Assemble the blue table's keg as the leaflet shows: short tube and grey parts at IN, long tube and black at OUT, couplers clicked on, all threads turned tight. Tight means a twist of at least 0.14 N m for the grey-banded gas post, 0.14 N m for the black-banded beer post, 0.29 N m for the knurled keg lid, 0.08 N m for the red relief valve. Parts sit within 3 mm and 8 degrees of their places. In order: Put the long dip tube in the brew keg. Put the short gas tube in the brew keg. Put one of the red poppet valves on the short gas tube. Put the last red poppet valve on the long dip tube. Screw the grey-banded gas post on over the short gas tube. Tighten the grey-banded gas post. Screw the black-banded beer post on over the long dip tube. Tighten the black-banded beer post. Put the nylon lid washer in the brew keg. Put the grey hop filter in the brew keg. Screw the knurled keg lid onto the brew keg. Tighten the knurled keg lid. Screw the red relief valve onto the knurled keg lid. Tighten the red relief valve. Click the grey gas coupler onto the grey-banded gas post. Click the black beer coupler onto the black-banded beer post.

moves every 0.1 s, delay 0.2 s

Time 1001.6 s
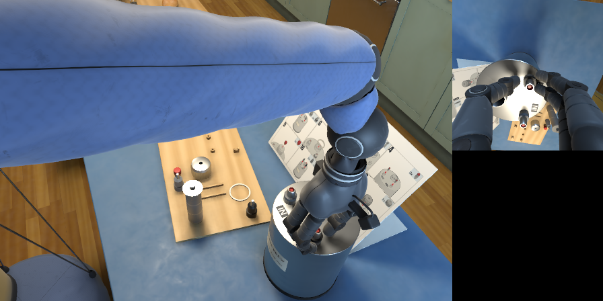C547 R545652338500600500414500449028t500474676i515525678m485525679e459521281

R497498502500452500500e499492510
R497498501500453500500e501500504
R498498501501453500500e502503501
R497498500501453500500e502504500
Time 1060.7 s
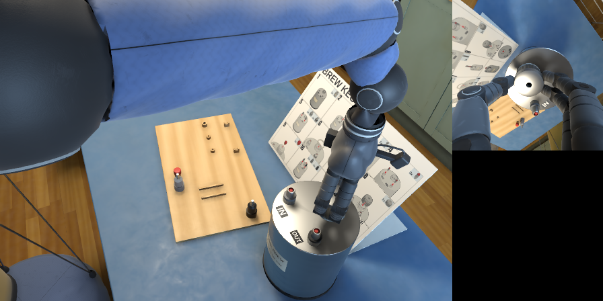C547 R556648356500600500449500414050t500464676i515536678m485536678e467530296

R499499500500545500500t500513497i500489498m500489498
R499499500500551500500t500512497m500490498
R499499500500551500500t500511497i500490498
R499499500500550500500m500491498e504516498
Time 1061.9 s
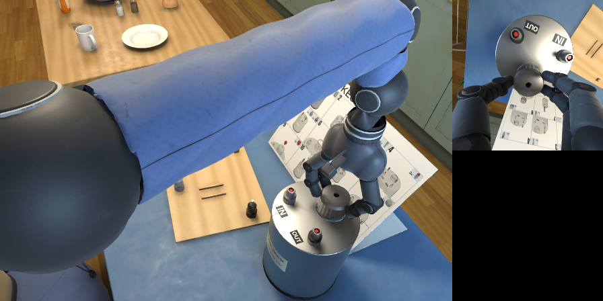C547 R556648355500600500445500583051t500463677i515536678m485536678e470546289

R497499500499549500500e502504505
R497498501500548500500e502503504
R497499501500548500500e502503504
R497499501500548500500e502503504
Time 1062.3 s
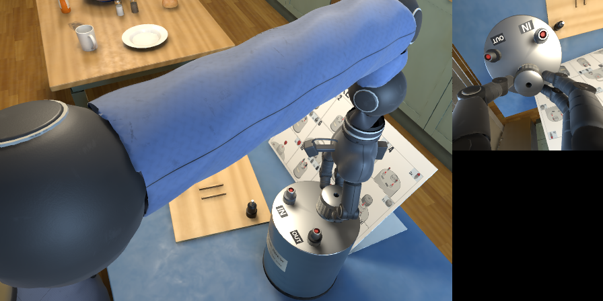C547 R555648355500600500523500597051t500463677i515536678m485536678e470549288

R497498502500548500500e502502505
R497499502500548500500e502503505
R497499502500548500500e502504504
R497498502500547500500e502503504
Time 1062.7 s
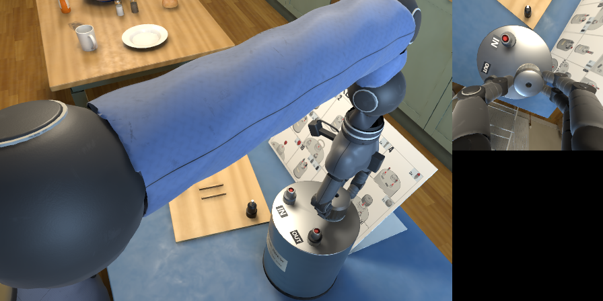C547 R555648355500600500581500558051t500463677i515536678m485536678e470549288

R497499502500548500500e502503504
R498499503500548500500e503503507
R498498503500548500500e503503507
R498498503500541500500
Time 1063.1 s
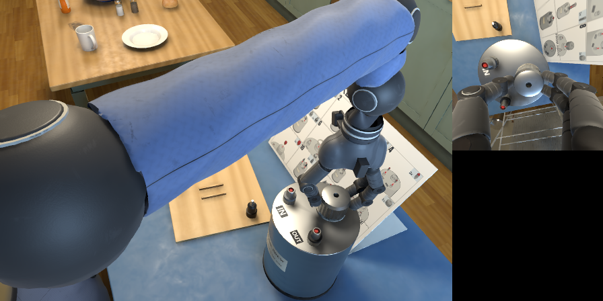C547 R555648356500600500600500499051t500463677i515536678m485536678e470549288

R498499502500522500500e502504504
R498498502500506500500
hold
hold
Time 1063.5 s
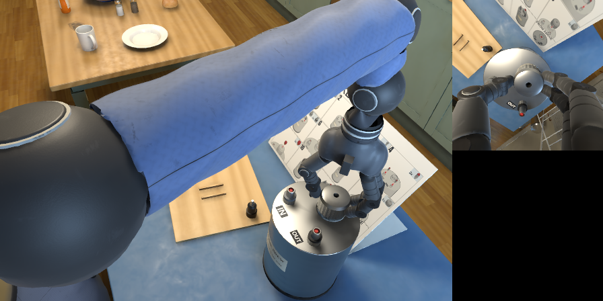C547 R555648356500600500589500454051t500463677i515536678m485536678e471549288

R498498502500498500500t500506499i500495499m500495499
R499498502500496500500t500501500i500499500m500499500e501495507
R499498502500490500500t500499500i500501500m500501500e499489507
R499498502500482500500t500498500i500503500m500503500
R498498501500469500500t500496500i500503500m500504500
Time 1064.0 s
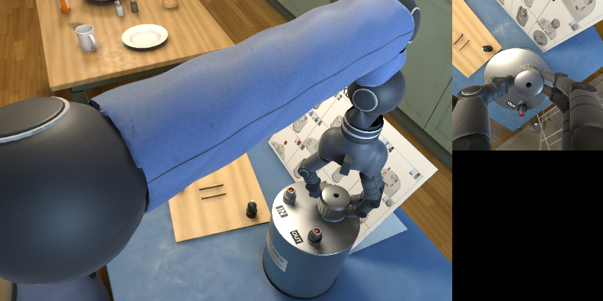C547 R555648356500600500590500456052t500462677i515537678m485537678e470548289

R498498500500457500500i500503500
R498498500500451500500
R498498500500450500500t500498500
R498498500500450500500e499491506
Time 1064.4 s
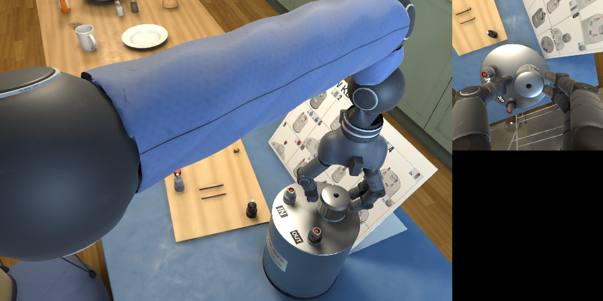C547 R555648356500600500600500499059t500459677i515540678m485541678e470544290

R499498500500450500500
R499498500500450500500
R499498501500450500500e499489509
R499499500500450500500
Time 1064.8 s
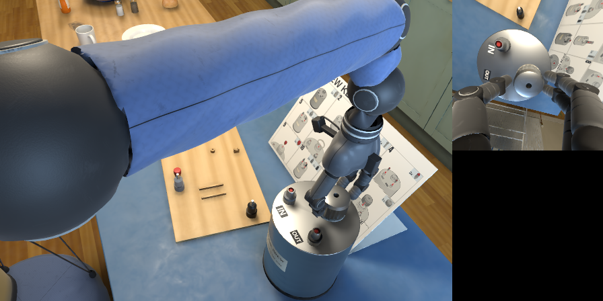C547 R555648356500600500574500567061t500457677i515541678m485541678e469539291

R499498500500450500500e498488509
R499498500500449500500
R499498501500448500500
R499498501501448500500e498487512
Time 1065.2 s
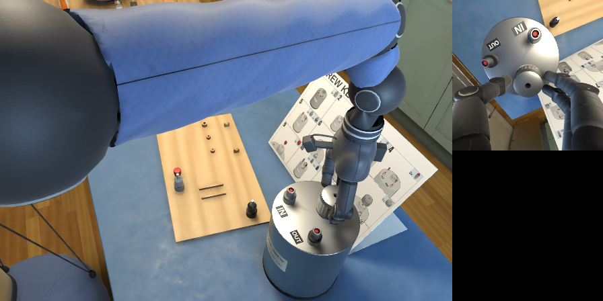C547 R555648355500600500499500600061t500457677i515541678m485541678e467531294

R500499500500448500500
R500497501500448499500
R499498502500448499500e498488514
R499498501500448500500
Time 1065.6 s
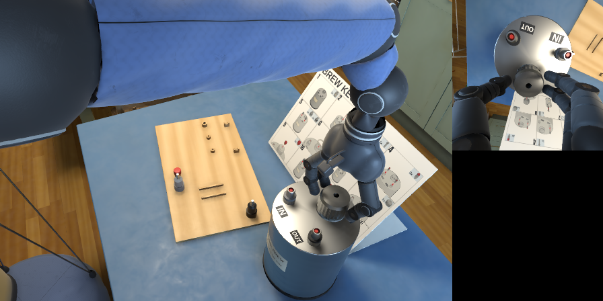C547 R556648355500600500436500577061t500457677i515541678m485541678e466526298

R499498501500448500500
R499498502501448500500e497487517
R498499502501450500500e499492513
R498498502500452499500e501500507
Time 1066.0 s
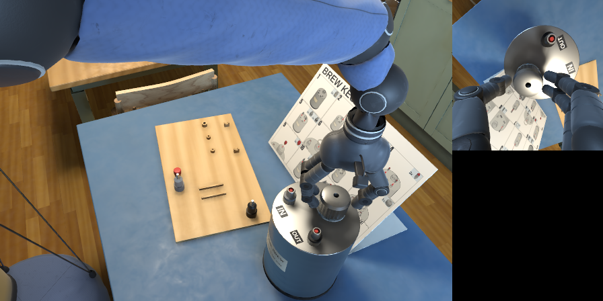C547 R556648356500600500400500500061t500457677i515541678m485541678e463517305

R499499501500453499500e503505503
R499499501500452500500e503506503
R498498501500452500500e503505503
R498498502500452500500e503505503
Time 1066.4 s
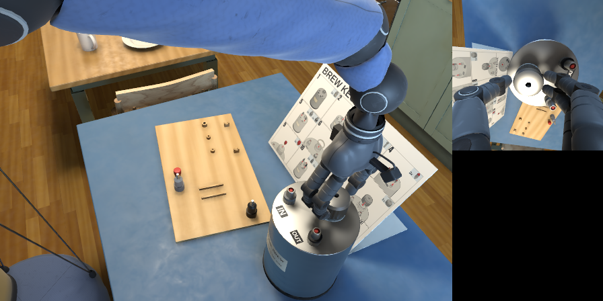C547 R556648356500600500420500441061t500457677i515541678m485541678e463516306

R498498502500453500500e503505503
R498498502500453500500e503505503
R497499501500453500500e503506502
R498498501500452500500e502505502
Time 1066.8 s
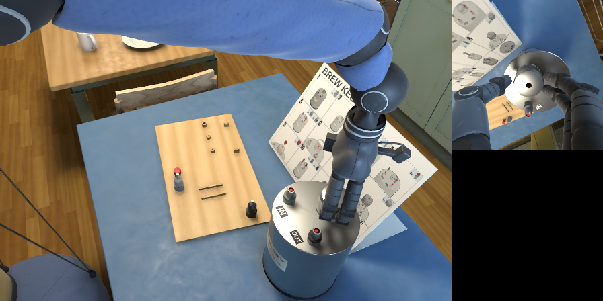C547 R556648356500600500478500402061t500457677i515541678m485541678e463515306

R498498501500452500500e503505503
R498498501500452500500e503505503
R497499501500460500500e503505502
R498499500500478500500
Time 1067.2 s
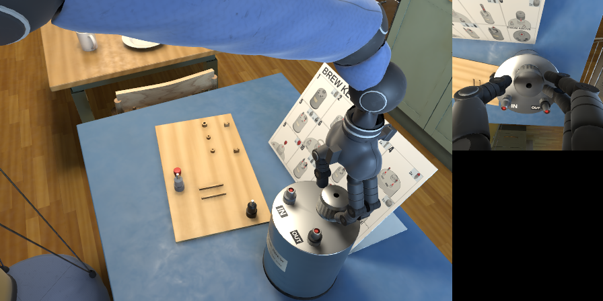C547 R556648356500600500547500412061t500457677i515541678m485541678e463515306

hold
hold
hold
Rt500505500i500495500m500495500e504509500
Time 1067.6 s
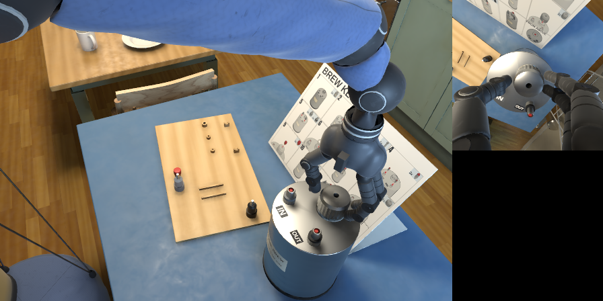C547 R555648356500600500577500436061t500457677i515541678m485541678e463515306

R498498500
Rt500505500m500495500
Rt500505500i500495500m500495500
Rt500501500i500501500m500495500
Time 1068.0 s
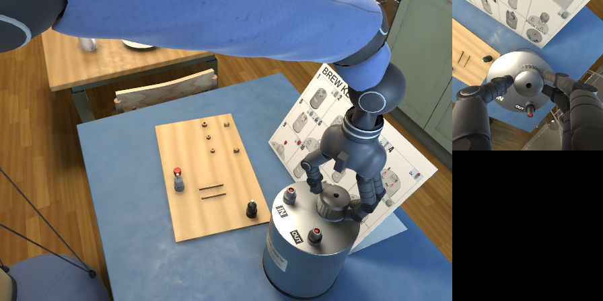C547 R555648356500600500576500435054t500461677i515538678m485538678e463516305

Rt500503499i500498499m500498499
R499498500t500507498i500495499m500495499
Rt500511497i500491498m500493498
Rt500510498i500492499
Rt500510498i500492499m500492499
hold
R499497500
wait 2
R498497500500507500500e506514495
R498497500500517500500
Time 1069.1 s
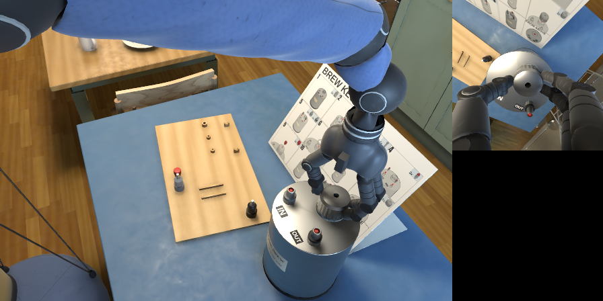C547 R555648356500600500576500435050t500463677i515535678m485535678e463516305

R499498500500533500500
R499498500500547500500
R499498500500554500500
R499498500500554500500
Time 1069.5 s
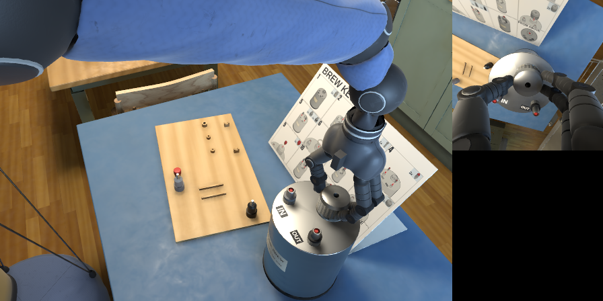C547 R556648356500600500557500418050t500462677i515535678m485535678e464520301

R499497500500553500500
R499498500499553500500
R499498500499553500500
R499497499500552500500
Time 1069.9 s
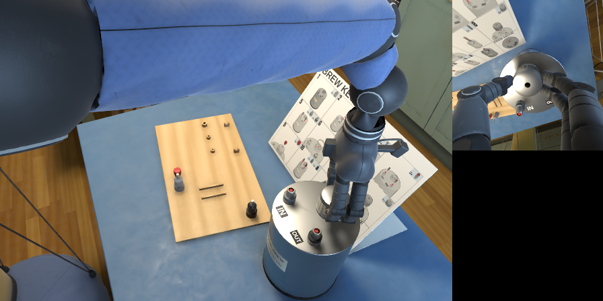C547 R556648356500600501482501402050t500462677i515535678m485534678e467529296

R499497499500551500500e505518497
R499498499500551500500
R498497500499550500500
R497497500499550500500e504515500
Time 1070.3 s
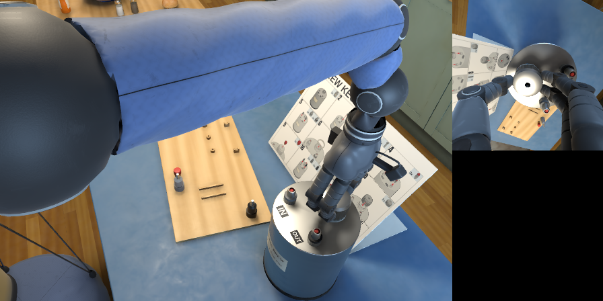C547 R556648355500600501413500450050t500462677i515535678m485534678e468537291

R497498501500551500500
R496497501500551500500
R496497500500551500500
R496498501500551500500e504513502
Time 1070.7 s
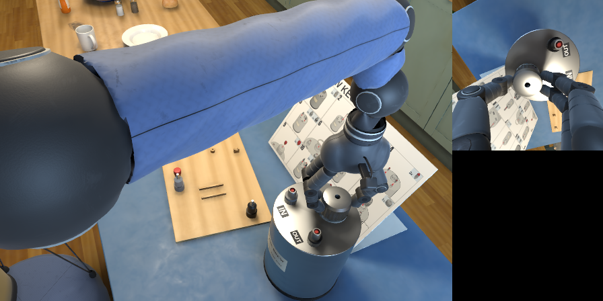C547 R556648355500600500403500523050t500462677i515534678m485534678e469543289

R496498501500551500500e504511503
R496498502500550500500
R497498501500549501500
R496498501500548501500e504510506
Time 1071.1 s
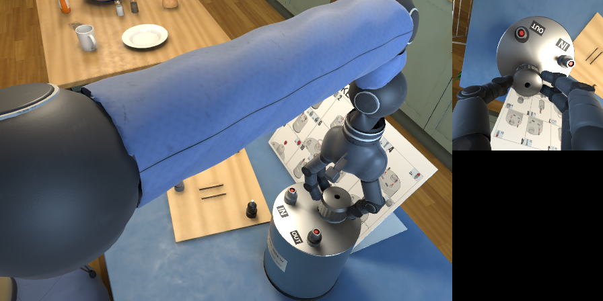C547 R556648355501600500437500578050t500462677i515534678m485534678e470546288

R496498502500548500500e503505505
R496497503499549500500e502503506
R496498503500549500500e503503507
R496498503500548500500e502503505
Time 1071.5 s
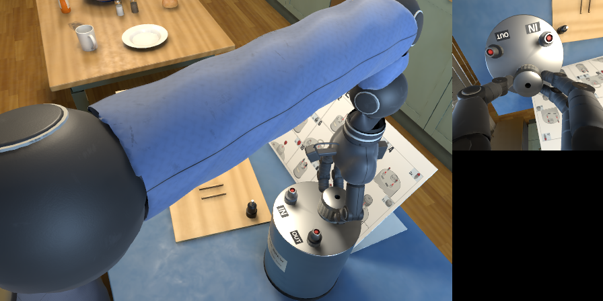C547 R556648355500600500504500600050t500462677i515535678m485535678e470549287

R496498503500548500500e503504506
R496498503500548501500e503502508
R497497503500548501500e502502507
R497498503500549500500e502503505
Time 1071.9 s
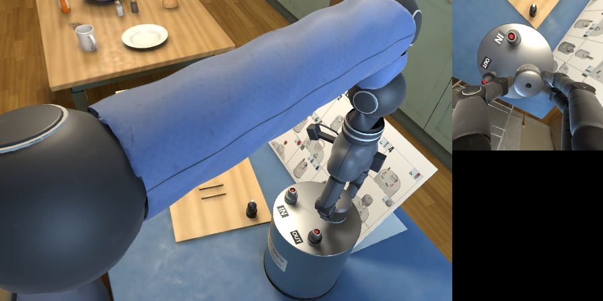C547 R556648355501600500569500572050t500463677i515536678m485536679e470549287

R497498503500549500500e502503505
R497498503500548500500e503503507
R498498503500545500500e503503507
R498498502500529500500
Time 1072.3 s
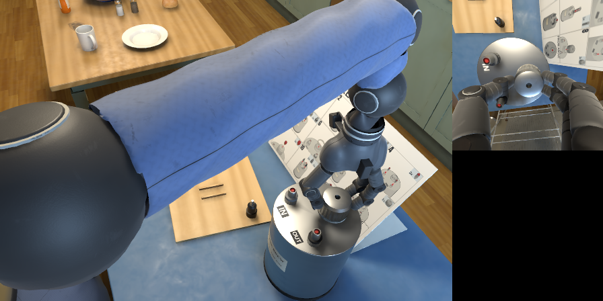C547 R555648355500600500600500509050t500464677i515536678m485537679e470549288

hold
hold
hold
R498498501500499500500t500504499i500496499m500495499e502499507
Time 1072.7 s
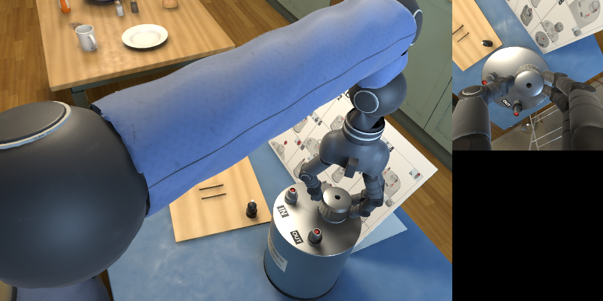C547 R556648355500600500594500466050t500464677i515536678m485537679e471549288

R499498501500497500500t500501500i500500501m500500501e501494508
R499498500500490500500t500499500i500502500m500502500e500490508
R498498500500482500500t500498500i500503500m500503500e501496506
R498498500500468500500t500496500i500504500m500504500
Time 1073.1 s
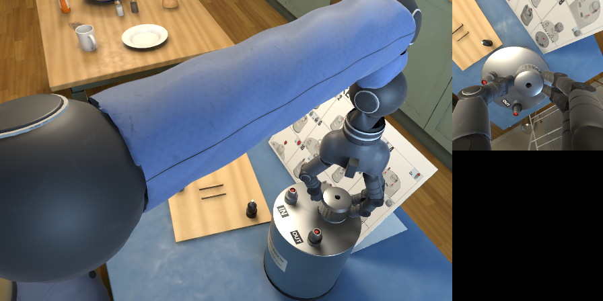C547 R556648355500600500595500468051t500463677i515536678m485537679e470548288

R498499500500456500500t500495500i500504500m500505500
R499498501500450500500m500503500
R498498501500450500500m500501499e500491508
R498498500500450500500
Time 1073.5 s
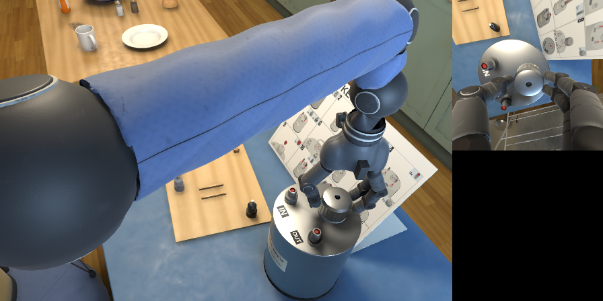C547 R556648355500600500599500512059t500459677i515540679m485541679e470545289

R499498500500450500500
R499499500500450500500e499490508
R499498501500449500500
R499497501500449500500
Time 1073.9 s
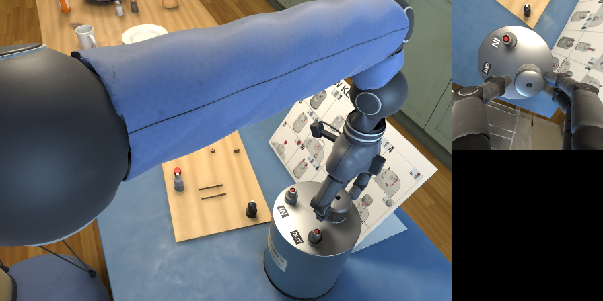C547 R556648354500600500565500576062t500457677i515542679m485542678e469540290

R499498500500450500500e498488510
R499498500500450500500
R499498501500448499500
R500498501500447499500e499488512
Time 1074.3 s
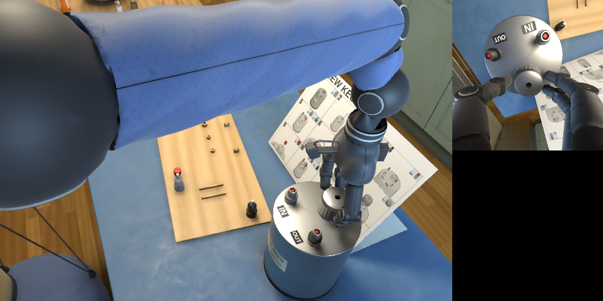C547 R556648354500600500495500600062t500457677i515542679m485542678e468533293

R500499501500448500500
R499498502500448500500e498486516
R499499502500447500500
R499497501500447500500
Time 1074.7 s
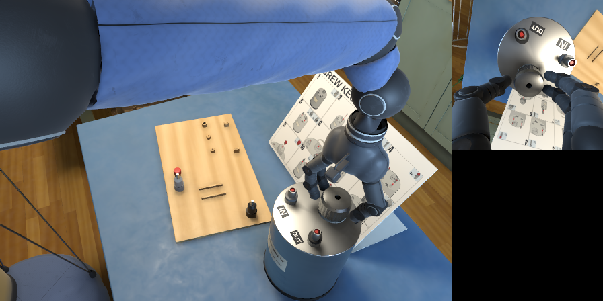C547 R556648354500600500420500560062t500457677i515542679m485542678e466524299

R499498501500449500500e498489516
R499498501501451500500
R498498501501452500500e499494511
R498498502500452499500e501500506
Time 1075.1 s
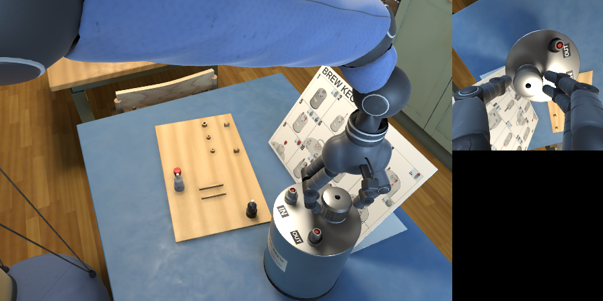C547 R557648354500600500400500495062t500457677i515542679m485542678e464519303

R498498502500452499500e503505503
R498499502500452500500e504507502
R499499501500452500500e503506503
R498499501500452500500e503505503
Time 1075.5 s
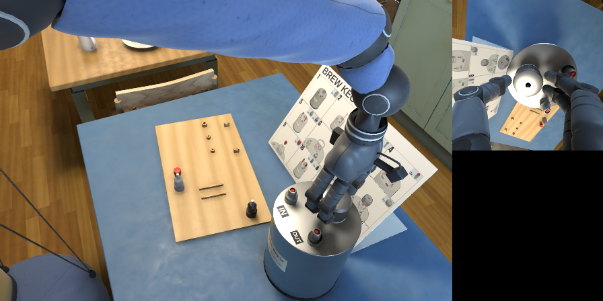C547 R557648355500600500428500431062t500457677i515542679m485542678e463516306

R497498501500451500500e503505503
R498498502500451500500e503505503
R498498501500452500500e503506503
R498498501500452500500e503506502
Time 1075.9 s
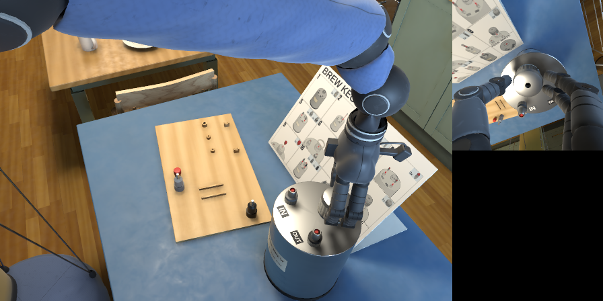C547 R556648355500600500501500400062t500457677i515542679m485542678e463516306

R497498501500452500500e503505502
R497499501500454500500e502504502
R498499500500470500500
R499498500500489500500
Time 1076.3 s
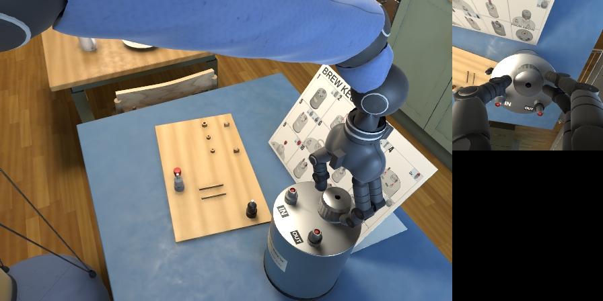C547 R556648355500600500560500420062t500457677i515542679m485542678e463516306

hold
hold
hold
R498498501500500500500
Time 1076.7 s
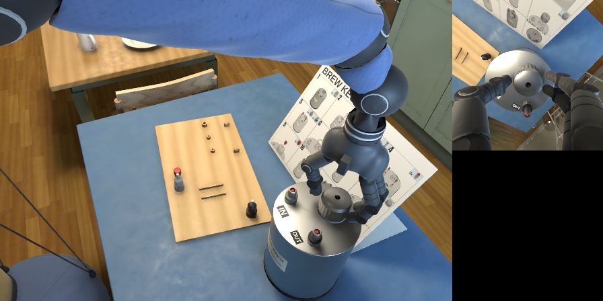C547 R556648355500600500579500439062t500457677i515542679m485542678e463515306

Rt500505500i500494500m500495500
hold
R499499501t500505500m500495500
Rt500505500i500494499m500495500
Rt500501500i500494500m500499500
Rt500502499i500498499
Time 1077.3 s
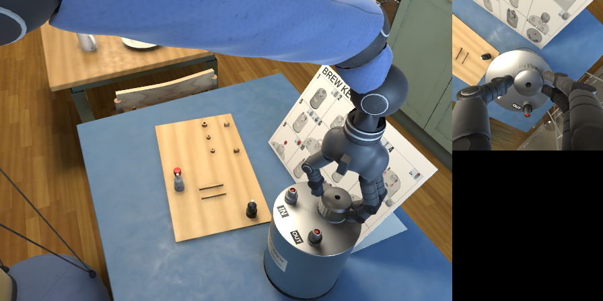C547 R556648355500600500579500439054t500461677i515537679m485538678e463515306

Rt500506498i500496499m500496499
Rt500510498i500493498m500493499
Rt500511497i500492498m500492498
Rt500511498
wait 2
R498498501500507500500e506514494
R499498501500517500500e508522488
R499498500500532500500
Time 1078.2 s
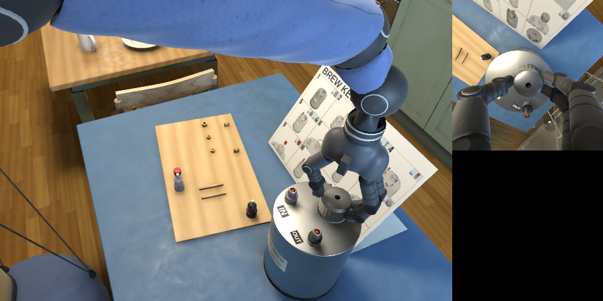C547 R556648355500600500578500438050t500463676i515536678m485537678e463515306

R499498501500544500500
R499498501500547500500e506516496
R500498500499544500500
R499498500499544500500
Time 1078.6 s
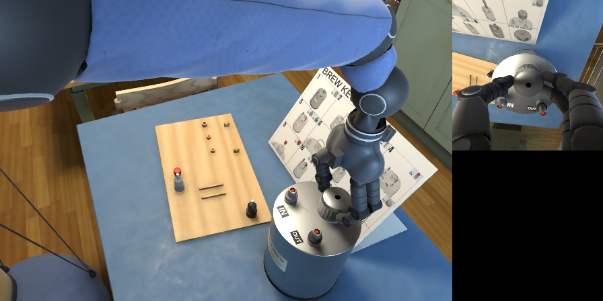C547 R556648355500600500538501407050t500463676i515536678m485537678e465523300

R499498500500548500500
R500498499500551500500
R499498499499552500500
R499498499499552500500
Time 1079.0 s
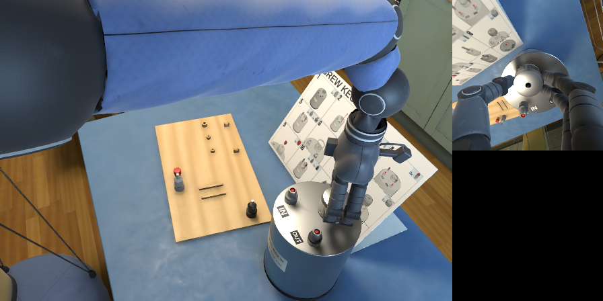C547 R556648355500600501470501405050t500463677i515535678m485537678e467528296

R499498499499552500500
R498498499500552500500e505516498
R498497499500551500500
R498497499499549500500
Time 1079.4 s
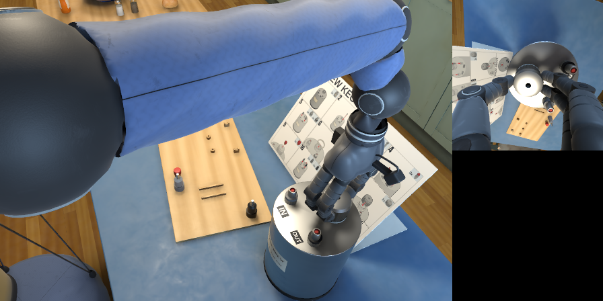C547 R556649355500600500412500453050t500463677i515535678m485537678e468536293

R498498499499549500500
R497498500499550500500
R497498500500550500500
R497497500500549500500e504514501
